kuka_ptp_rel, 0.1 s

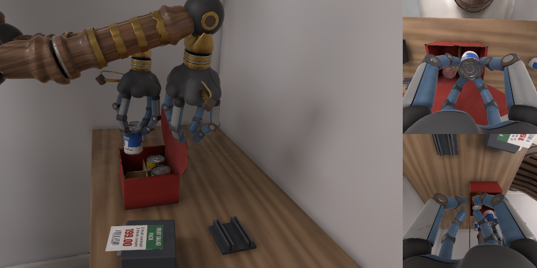R joints 13 31 -10 79 21 -109 -132, 750 -248 253, 0 26 -97, -70 69 18, 32, tips 0 -26 179, 25 0 179, 0 25 178, -26 0 179. L joints -28 27 4 77 0 -107 -19, 653 -37 189, -7 0 -100, -72 69 5, 50, tips 0 45 179, 43 0 179, 0 -24 178, -25 0 178. Torso joints 639. Base. Camera 545 -928 532, 31 87 -37, 95 -31 6

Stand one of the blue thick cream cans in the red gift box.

R: PTP_REL {A1 -0.04, A2 0.04, A3 -0.01, A4 0.01, A5 0.01, A6 -0.04, A7 0.06}
L: GRIP(34.4)
